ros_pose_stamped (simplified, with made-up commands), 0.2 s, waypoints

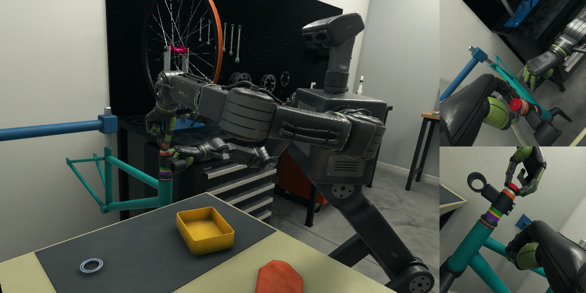R 526 -93 18, 63 36 -69, 61 33 72, 0, tips 15 42 124, 22 51 126, 4 50 125, -12 51 122, -28 53 109. L 527 -3 146, 1 0 -100, -40 91 0, 18, tips 13 -31 123, 24 -65 125, 6 -63 124, -10 -41 61, -21 -40 55. Base. Camera 414 896 414, -6 -96 -28, -100 4 6
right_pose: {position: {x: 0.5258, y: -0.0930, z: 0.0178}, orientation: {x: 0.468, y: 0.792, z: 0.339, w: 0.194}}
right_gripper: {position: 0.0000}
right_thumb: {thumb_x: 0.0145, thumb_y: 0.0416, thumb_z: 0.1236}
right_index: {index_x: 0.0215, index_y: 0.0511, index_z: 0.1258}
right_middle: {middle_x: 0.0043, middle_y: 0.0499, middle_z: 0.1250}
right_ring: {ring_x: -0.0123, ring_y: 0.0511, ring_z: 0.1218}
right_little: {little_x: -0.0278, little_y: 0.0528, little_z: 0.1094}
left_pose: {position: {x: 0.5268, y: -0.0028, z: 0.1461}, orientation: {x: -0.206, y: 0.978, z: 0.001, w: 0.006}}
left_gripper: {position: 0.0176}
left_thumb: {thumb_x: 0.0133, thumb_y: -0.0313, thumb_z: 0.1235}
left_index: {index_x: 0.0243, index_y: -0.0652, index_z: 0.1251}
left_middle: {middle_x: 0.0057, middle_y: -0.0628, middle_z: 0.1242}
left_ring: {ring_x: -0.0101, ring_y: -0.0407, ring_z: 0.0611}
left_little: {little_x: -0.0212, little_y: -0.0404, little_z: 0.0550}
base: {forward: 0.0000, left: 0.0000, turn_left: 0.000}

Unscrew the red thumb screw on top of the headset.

right_pose: {position: {x: 0.5259, y: -0.0929, z: 0.0174}, orientation: {x: 0.469, y: 0.792, z: 0.339, w: 0.194}}
right_thumb: {thumb_x: 0.0153, thumb_y: 0.0437, thumb_z: 0.1226}
right_index: {index_x: 0.0211, index_y: 0.0484, index_z: 0.1250}
right_middle: {middle_x: 0.0044, middle_y: 0.0494, middle_z: 0.1247}
right_ring: {ring_x: -0.0123, ring_y: 0.0512, ring_z: 0.1218}
right_little: {little_x: -0.0276, little_y: 0.0535, little_z: 0.1094}
left_pose: {position: {x: 0.5257, y: -0.0032, z: 0.1461}, orientation: {x: -0.381, y: 0.924, z: -0.002, w: 0.004}}
left_gripper: {position: 0.0026}
left_thumb: {thumb_x: 0.0176, thumb_y: -0.0512, thumb_z: 0.1165}
left_index: {index_x: 0.0222, index_y: -0.0526, index_z: 0.1212}
left_middle: {middle_x: 0.0054, middle_y: -0.0537, middle_z: 0.1205}
left_ring: {ring_x: -0.0102, ring_y: -0.0406, ring_z: 0.0589}
left_little: {little_x: -0.0205, little_y: -0.0408, little_z: 0.0539}
base: {forward: -0.0002, left: -0.0001, turn_left: 0.000}
